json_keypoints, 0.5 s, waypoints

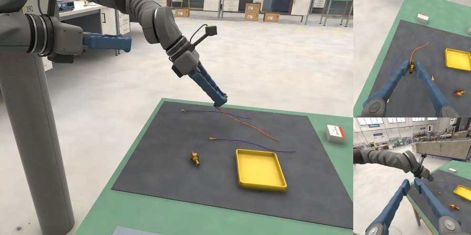R 440 -316 240, 63 75 -21, 77 -64 0, 14. L 679 -215 77, 67 -4 -74, -7 -100 0, 16. Camera 582 -906 365, -3 89 -46, 100 4 3
{"right": {"points": [364.3, -405.8, 264.4, 426.8, -305.0, 239.5, 452.8, -326.8, 239.6]}, "left": {"points": [598.2, -210.2, 165.9, 677.5, -233.2, 77.0, 679.9, -197.7, 77.1]}}

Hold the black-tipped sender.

{"right": {"points": [364.3, -405.7, 264.5, 426.7, -304.8, 239.5, 452.7, -326.6, 239.6]}, "left": {"points": [602.2, -151.7, 303.0, 613.5, -161.4, 183.5, 611.7, -141.4, 183.4]}}
